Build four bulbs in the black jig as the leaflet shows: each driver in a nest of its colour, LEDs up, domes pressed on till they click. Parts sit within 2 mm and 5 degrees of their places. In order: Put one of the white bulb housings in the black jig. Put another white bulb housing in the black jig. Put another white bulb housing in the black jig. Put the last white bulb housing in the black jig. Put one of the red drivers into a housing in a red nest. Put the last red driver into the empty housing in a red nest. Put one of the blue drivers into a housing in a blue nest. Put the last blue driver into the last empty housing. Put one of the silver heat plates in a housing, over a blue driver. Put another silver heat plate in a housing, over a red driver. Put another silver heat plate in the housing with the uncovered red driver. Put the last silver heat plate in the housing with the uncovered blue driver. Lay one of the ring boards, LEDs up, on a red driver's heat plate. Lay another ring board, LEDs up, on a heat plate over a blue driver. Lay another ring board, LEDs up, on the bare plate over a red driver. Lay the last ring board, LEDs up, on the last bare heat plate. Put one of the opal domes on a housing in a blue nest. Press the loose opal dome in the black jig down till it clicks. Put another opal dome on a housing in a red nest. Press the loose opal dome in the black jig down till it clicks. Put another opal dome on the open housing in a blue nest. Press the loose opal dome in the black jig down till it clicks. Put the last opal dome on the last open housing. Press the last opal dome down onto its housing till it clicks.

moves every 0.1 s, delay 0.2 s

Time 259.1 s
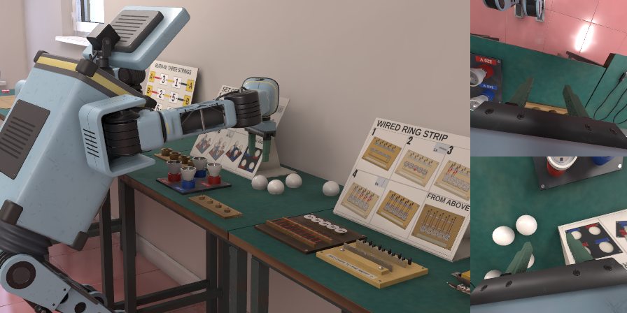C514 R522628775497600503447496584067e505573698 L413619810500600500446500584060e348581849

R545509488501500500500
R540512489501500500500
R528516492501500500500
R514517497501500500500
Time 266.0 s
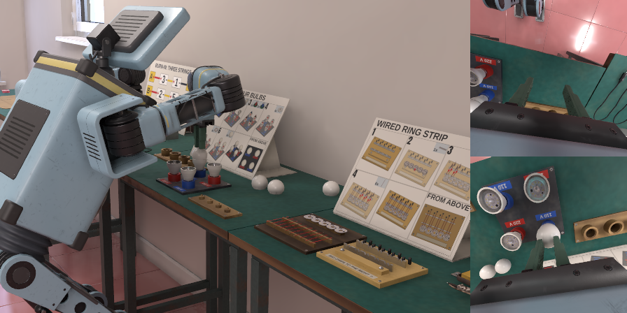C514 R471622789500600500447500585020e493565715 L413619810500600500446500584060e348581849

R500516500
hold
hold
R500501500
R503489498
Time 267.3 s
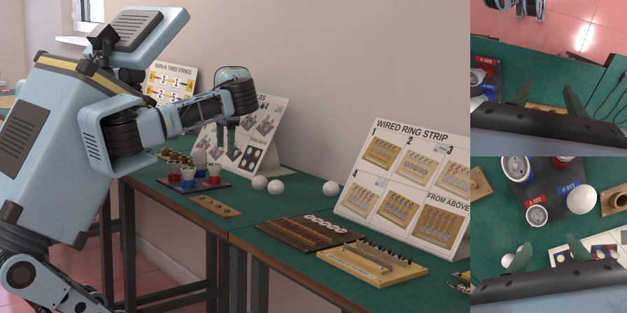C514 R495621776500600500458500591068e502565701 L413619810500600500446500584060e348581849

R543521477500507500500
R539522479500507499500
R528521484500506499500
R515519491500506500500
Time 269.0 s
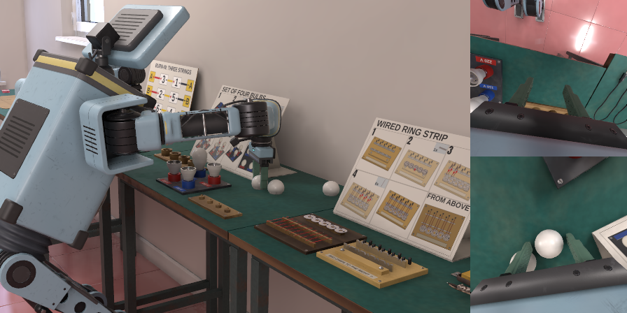C514 R521646761500600500473500596068e510578686 L412619810500600500446500584060e348581849

hold
hold
hold
R501500500500499500497
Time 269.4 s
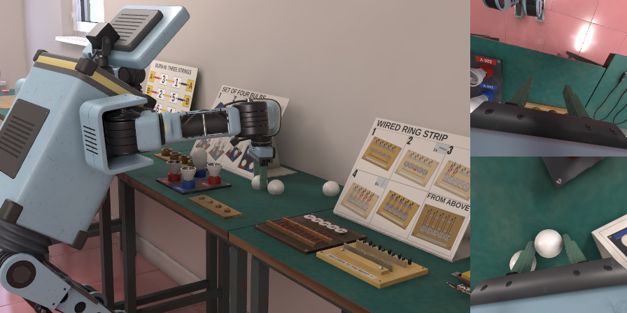C514 R521646761500600500474500597050e510578686 L412619810500600500446500584060e348581849

hold
R500500500500500500500
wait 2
R500488500
R498476500
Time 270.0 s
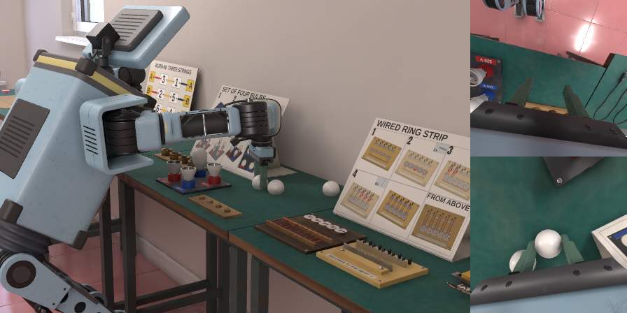C514 R521646761500600500474500596049e510578686 L413619810500600500446500584060e348581849

R492466502500497500500
R484462504500493500500
R472467507500492500500
R463476509500492500500e495484508
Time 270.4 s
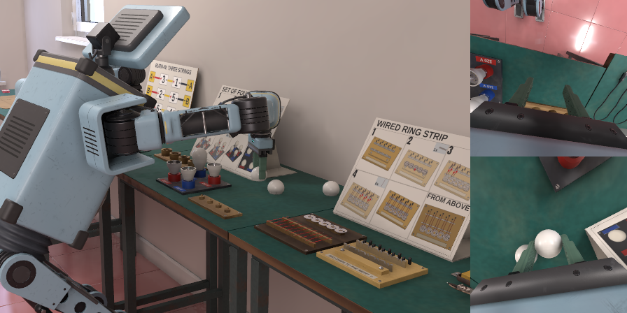C514 R519637762500600500472500596049e509574685 L413619810500600500446500584060e348581849

R458483510499492500500e494486510
R456488510499493500500e493488513
R456491510500493500500
R460496509500492500500
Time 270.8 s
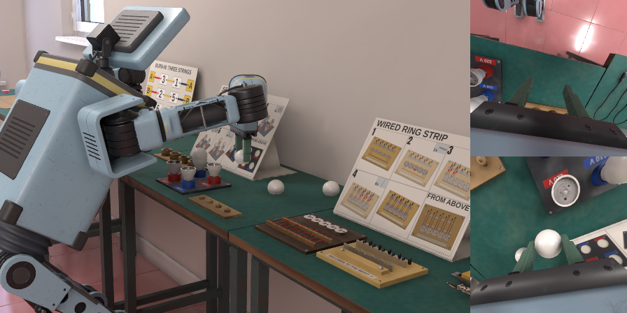C514 R504625765500600500460500592049e507567688 L412619810500600500446500584060e348581849

R472503507500492501500
R483510504500493501500
R493508502
R499503501500498500500
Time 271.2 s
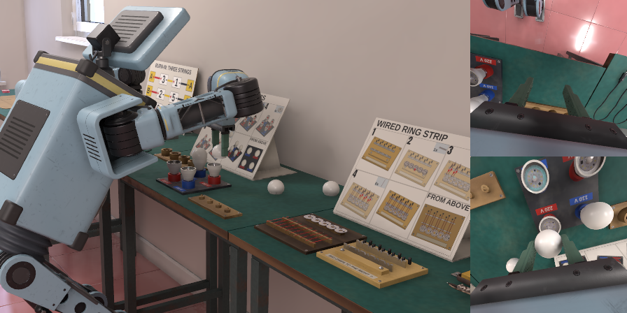C514 R488623769500600500450501587049e505565694 L412619810500600500446500584060e348581849

R500500500
hold
hold
hold
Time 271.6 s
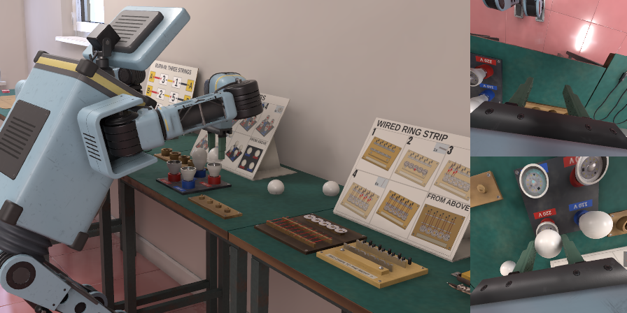C514 R486625770500600500446500584049e505566695 L413619810500600500446500584060e348582849

R497504497
R494507495
R496507496
R499504499
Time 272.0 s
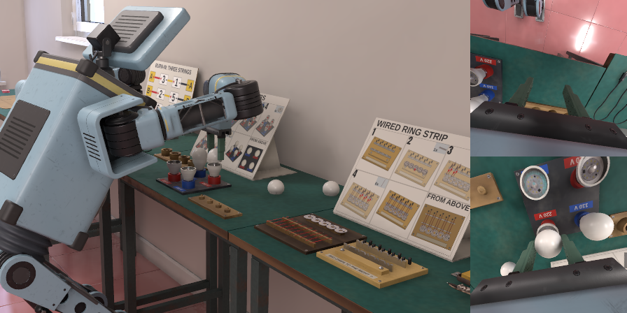C514 R485626769500600500446500584049e505566695 L413619810500600500446500584060e348582849

hold
R500501501
hold
hold
R500502500
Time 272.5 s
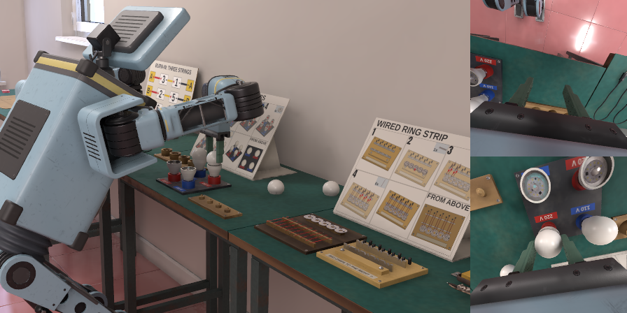C514 R484628769500600500446500584049e505567695 L413619810500600500446500584060e348582849

R499503499
R499504499
R500503500500500500515
hold
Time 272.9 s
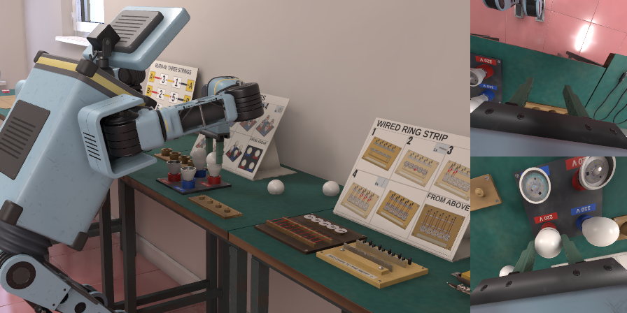C514 R484629769500600500446500584049e505568695 L413619810500600500446500584060e348582849

hold
R500500500
R500498500
R500484500
R501471500e497484498
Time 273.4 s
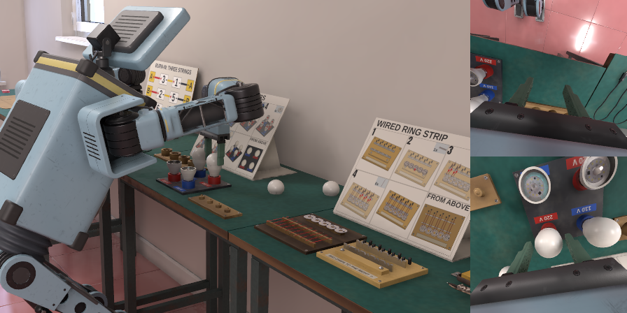C514 R484630769500600500446500584064e505568695 L413619810500600500446500584060e348582849

R500479500e497486499
R500493500
hold
R501500500500500500460
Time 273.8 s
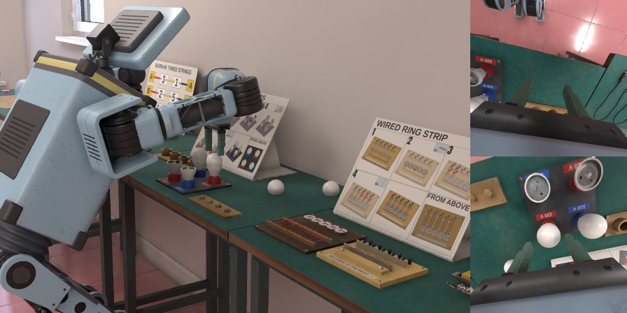C514 R484621769500600500446500584064e504564694 L412619810500600500446500584060e348581849

R500500500500500500460
R500500500500500500460
R500500500500500500471
hold
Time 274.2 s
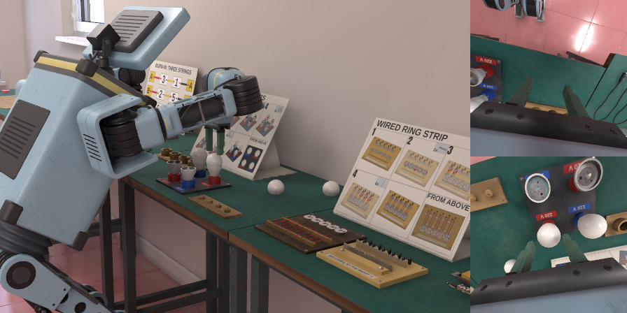C514 R484621769500600500446500584048e504563694 L413619810500600500446500584060e348581849

hold
R500501500
R500505500
R500510500
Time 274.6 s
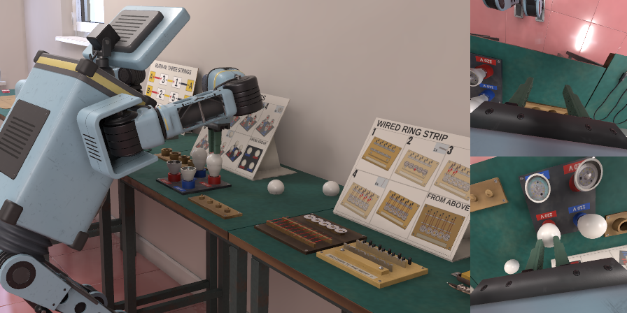C514 R484621769500600500446500584019e504564694 L413619810500600500446500584060e348581849

R500512500
R500515499
R500516499
hold
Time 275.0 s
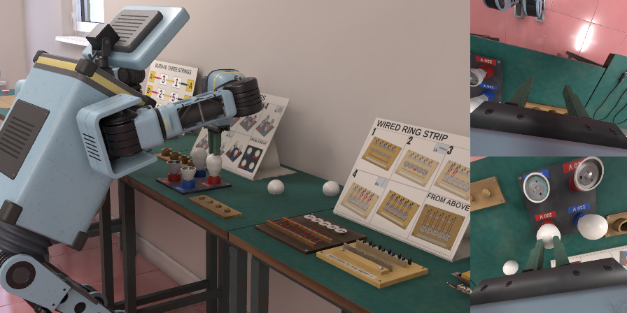C514 R484623769500600501446500584019e505564694 L412619810500600500446500584060e348581849

hold
R501502499
R504490498
R521486495501500499500
R539488490502500498540
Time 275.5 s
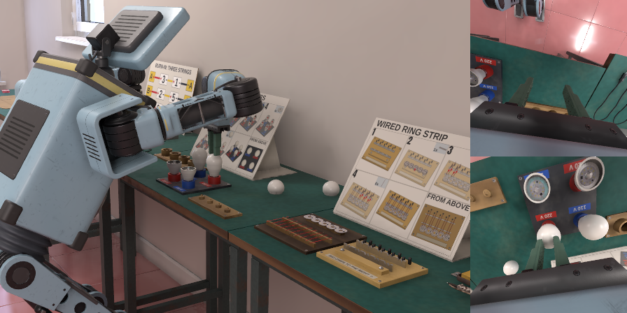C514 R484622769500600500446500584019e505565694 L412619810500600500446500584060e348581849

R549496487502500497540e507499479
R552503488502500497540e506500480
R552506488502500497500
R551507487502500497500
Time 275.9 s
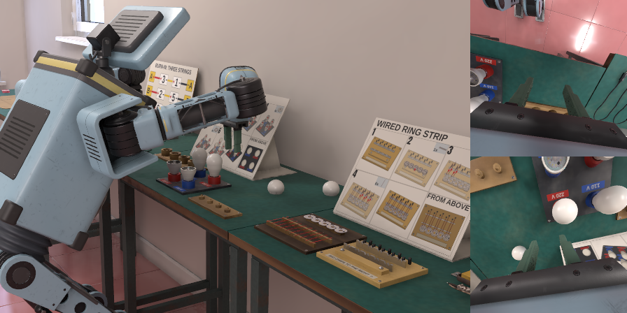C514 R502619764503600502446500584049e507564687 L413619810500600500446500584060e348581849

R552507487502501496500
R552508488502501496500
R552509487502500497500
R551508487502500497500e502505493
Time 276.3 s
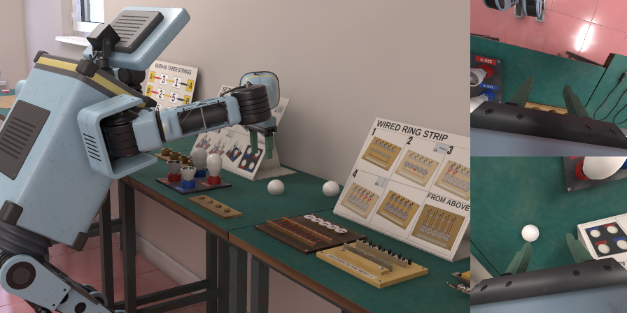C514 R525622758508600505447500585068e510567680 L413619810500600500446500584060e348582849

R551508487502500496500
R551508488502500496500
R551510488502500497500
R551511489502500497500
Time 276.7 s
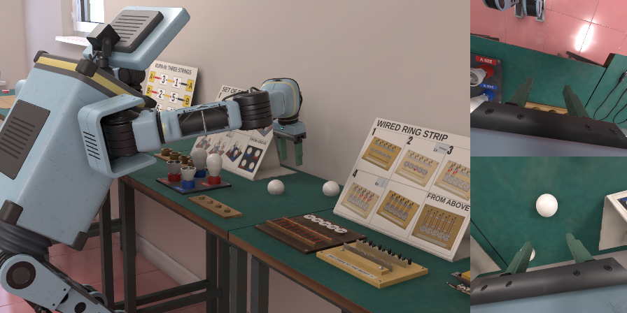C514 R548625752512599508447500585068e511570677 L412619810500600500446500584060e348581849

R549513489502500496500
R544515490502500496500
R531517493502500496500
R516518498502500496500
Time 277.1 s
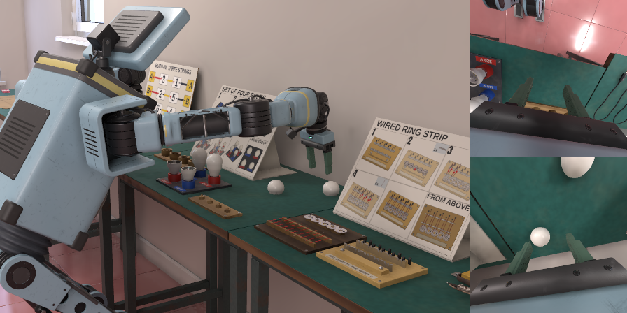C514 R570631747516598511446500584068e511576681 L413619810500600500446500584060e348581849

R507511500
hold
hold
hold
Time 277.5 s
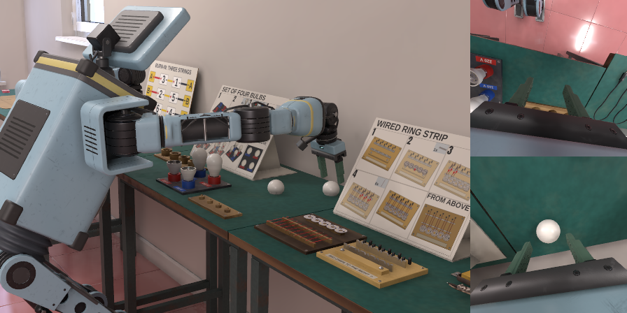C514 R576636745520597513446500584068e510581684 L413619810500600500446500584060e348581849

R499515500
R499528500e500510500
R499524500
R500511500
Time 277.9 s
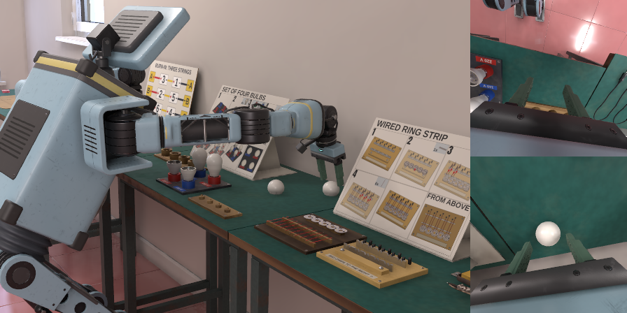C514 R576641745520597513446500584068e510582684 L412619810500600500446500584060e348581849

R499504500
R500501500
hold
R500500500500500500480
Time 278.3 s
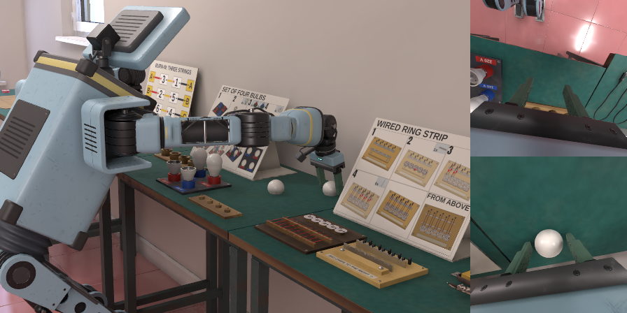C514 R576646745520597513446500584068e510585684 L412619810500600500446500584060e348581849

hold
R500500500
hold
hold
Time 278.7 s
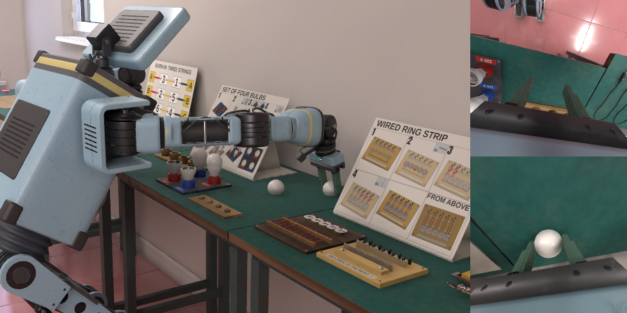C514 R576646745520597513446500584051e510585684 L412619810500600500446500584060e348581849

R500500500500500500497
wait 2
R496488498
R490477496
R478476495
R466483495
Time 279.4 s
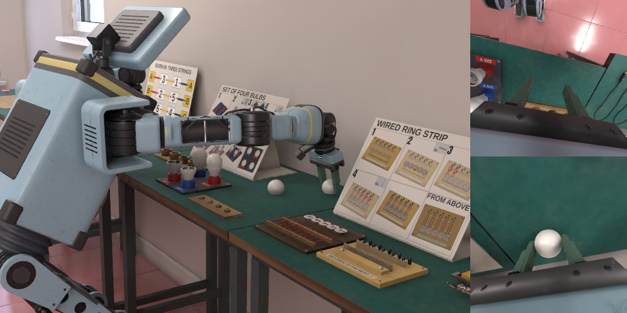C514 R575642745520597513446500584050e511584682 L413619810500600500446500584060e348581849

R458486496e502484467
R451487497e501485472
R446489498e500488476
R445490500e499491483
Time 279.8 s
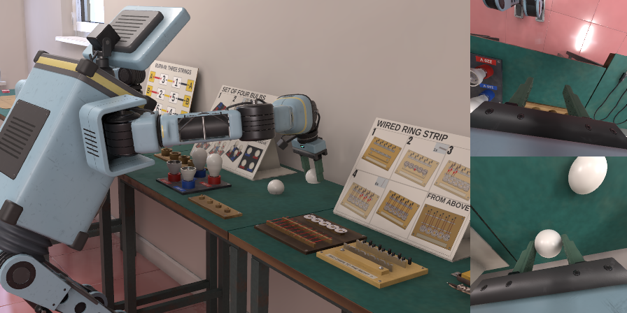C514 R559634743521597513446500584050e512577669 L413619810500600500446500584060e348581849

R446491502e499492490
R445492503e498490494
R445493504
R445494504
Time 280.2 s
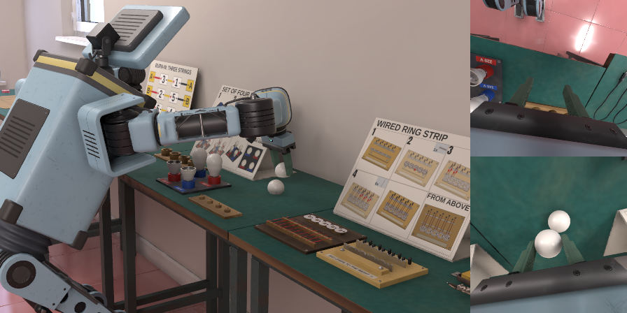C514 R535630743521597513446500584050e512572660 L413619810500600500446500584060e348581849

R445491505499500501500
R446493506
R446493508e498489519
R445494508500500501500e497487522
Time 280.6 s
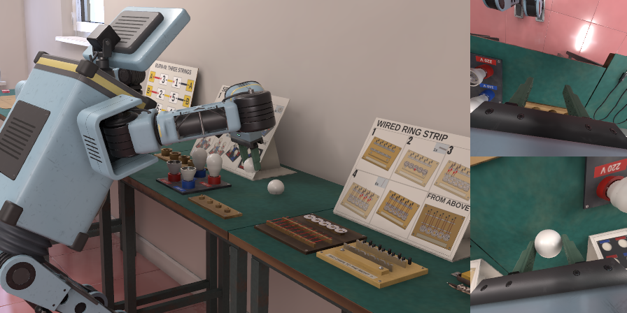C514 R511627745521597513447501585050e511568661 L413619810500600500446500584060e348582849

R446495508e496489526
R446495509e494489531
R448495511e491490537
R449497513e489489539
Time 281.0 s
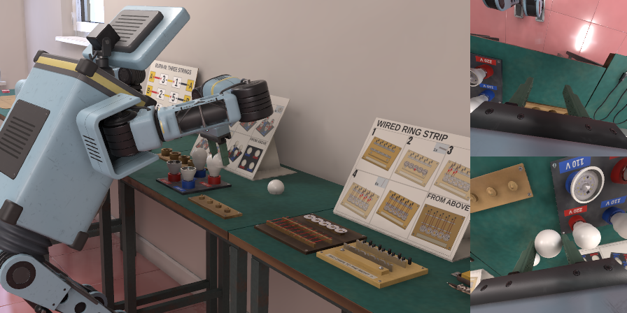C514 R487624749521597513447500585050e510563671 L412619810500600500446500584060e348581849

R457501513
R471506511
R485508508
R495505504
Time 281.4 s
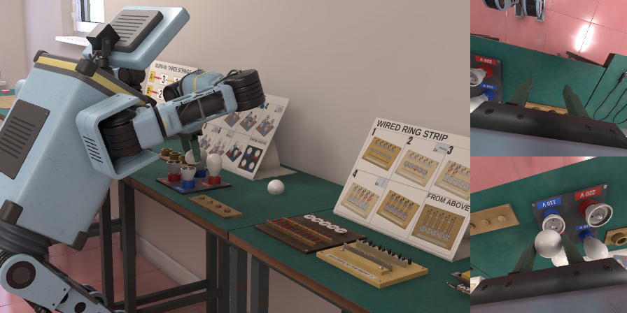C514 R466623755521597513447500585050e505559688 L412619810500600500446500584060e348581849

hold
R500500500
hold
R500501500
R500505500
R500507500
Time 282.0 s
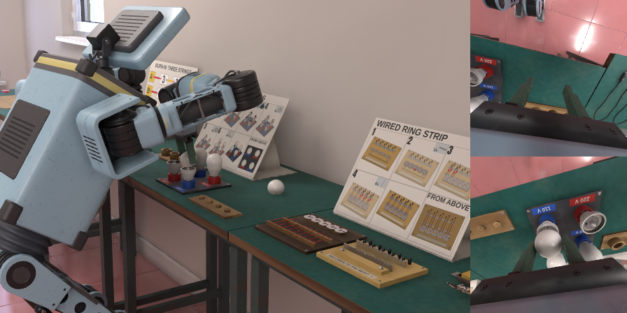C514 R464625756520597513447500585050e504560692 L413619810500600500446500584060e348581849

R500506500
R500503500
hold
hold
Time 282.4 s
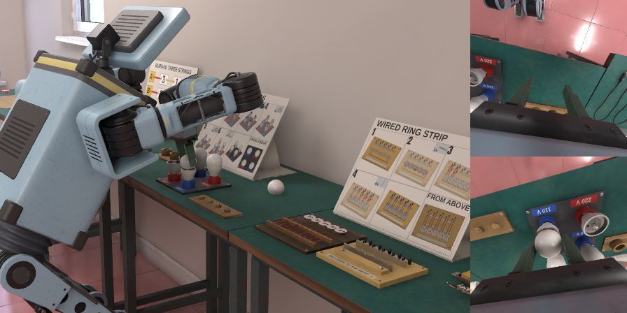C514 R464628756520597513447500585050e504561693 L413619810500600500446500584060e348581849

R500502500
R500503500
R500504500
R500504500500500500514
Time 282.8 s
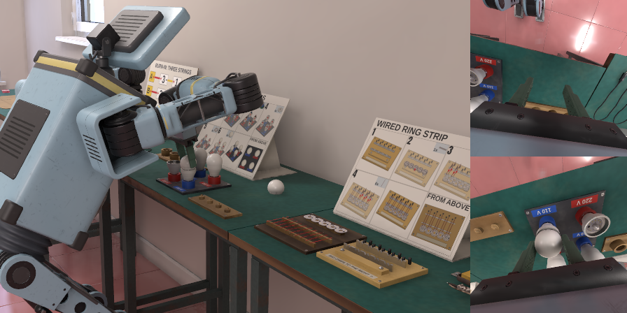C514 R464628756520597513447500585050e504562693 L413619810500600500446500584060e348581849

hold
hold
hold
R500497500499500501500
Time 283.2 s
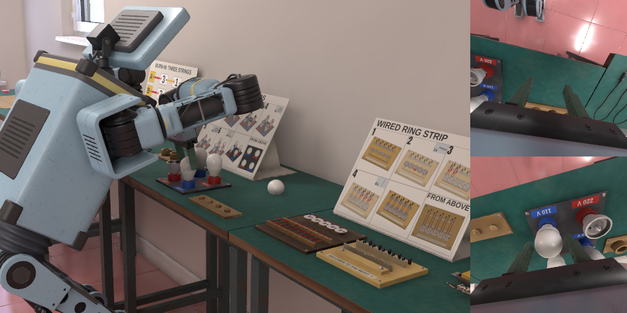C514 R464630756520597513447500585064e505562693 L413619810500600500446500584060e348581849

R501484500496500506500
R502472501493500511460
R500479500492500513460
R498494499492500512463
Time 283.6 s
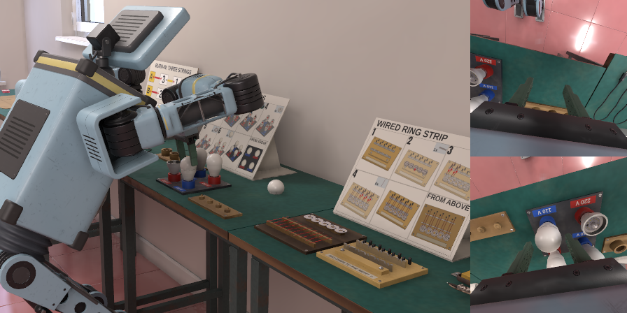C514 R464625756514599509447500585063e505562692 L412619810500600500446500584060e348581849

R498505499495500507500
R499510500
R500512500e501503500
R500515499e500504502
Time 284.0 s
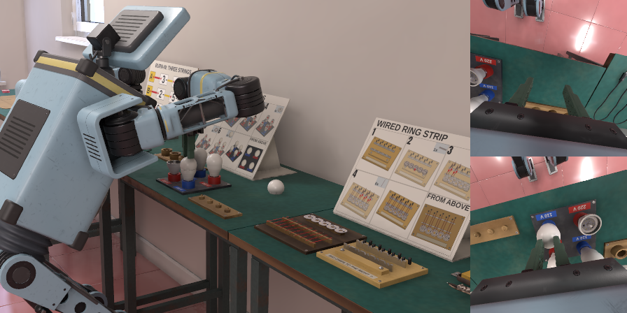C514 R464622756500600500447500585020e506564691 L413619810500600500446500584060e348581849

R501515499
hold
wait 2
R500503500
R503491499
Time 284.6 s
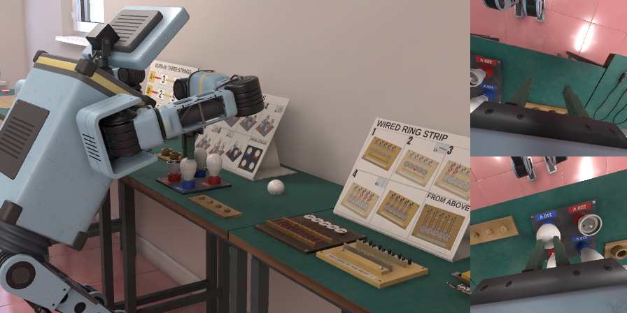C514 R464623756501600500447500585019e506563691 L412619810500600500446500584060e348581849

R516482499
R530479497
R541488495
R547499495500500500540e507504477
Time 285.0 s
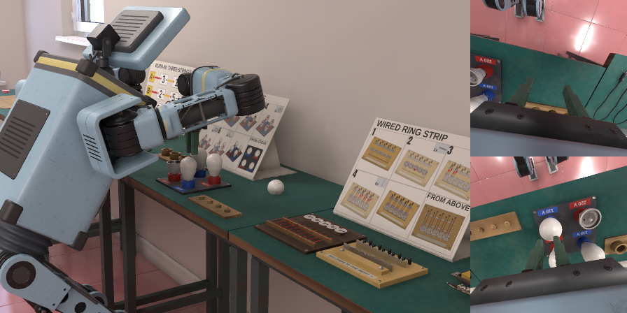C514 R468618756500600500447500585020e506562689 L412619810500600500446500584060e348581849

R548505495500500500540e506505479
R548505495500500500540
R548507495500500500528
R548509495
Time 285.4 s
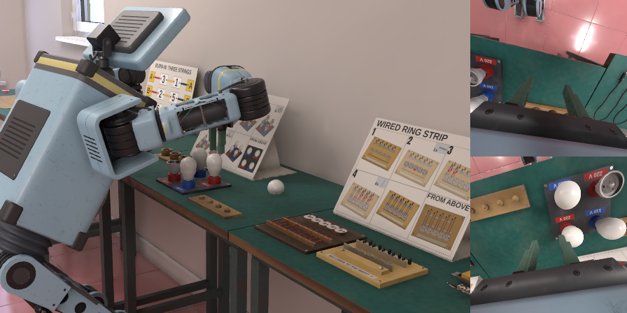C514 R489617753500600500447500585047e509563680 L413619810500600500446500584060e348582849

R548509495
R548510495500500499500
R548512496e501505496
R545515496
